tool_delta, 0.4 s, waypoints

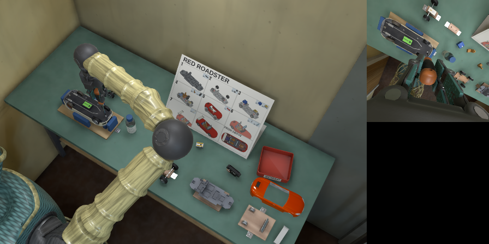R -314 1341 901, 2 100 -1, 95 -2 -31, 28. Camera 2355, 1 87 50, 100 -1 0

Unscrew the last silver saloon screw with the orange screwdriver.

R500500499501498600491
